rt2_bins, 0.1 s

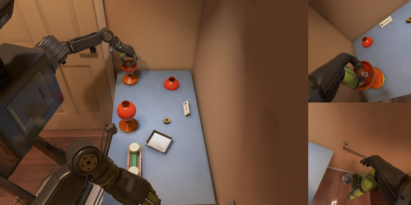R 497 -155 389, 0 0 -100, 100 0 0, 96, tips 15 -12 123, 21 106 124, 4 106 125, -13 107 122, -28 104 102. L 155 653 138, -1 1 -100, -90 -43 1, 28, tips 15 -25 124, 24 -68 125, 6 -69 124, -10 -40 58, -21 -40 53. Base. Camera 609 -373 1054, -18 63 -75, 96 29 1

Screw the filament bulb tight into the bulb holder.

0 128 128 128 128 128 128 0 128 128 128 128 128 128 128 128 128 128 128 128 128 128 128 128 128 129 127 128 129 219 128 129 128 128 127 128 127 127 129 128 128 128 128 128 128 128 128 128
